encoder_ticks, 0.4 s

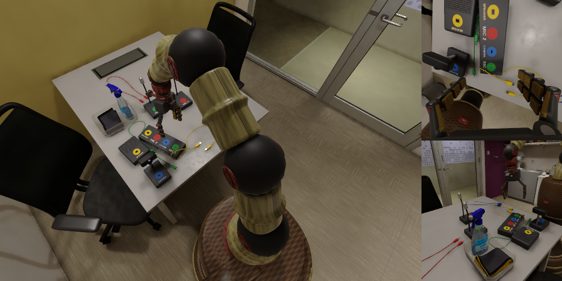R joints 0 25 28 81 6 53 142, 617 25 184, -15 8 -99, 54 -83 -15, 118. Torso joints 244. Base. Head -31 58. Camera 38 156 971, 45 -28 -85, -52 -85 0
2047,2338,2372,2973,2117,2652,3669,118,244,0,0,2048,1690,2709

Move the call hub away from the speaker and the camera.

1964,2358,2412,2981,2047,2490,3942,118,244,0,0,2048,1690,2709
